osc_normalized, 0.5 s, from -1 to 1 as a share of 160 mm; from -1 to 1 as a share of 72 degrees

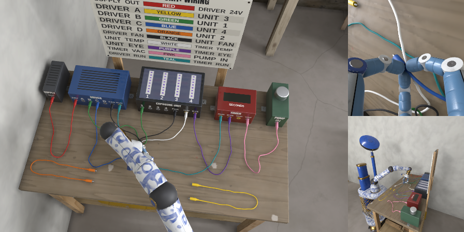R 470 253 43, -16 -55 -82, 23 79 -58, 4, tips 0 -11 130, 10 3 133, -9 3 132. Base. Camera 45 97 1478, 41 4 -91, 12 -99 0

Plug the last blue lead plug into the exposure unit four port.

[0.000, 0.001, 0.010, 0.000, 0.000, 0.000, 1.00, 0.000, 0.015, 0.000, -0.010, -0.005, -0.006, 0.008, -0.007, -0.006, 0.000, 0.000, 0.000]
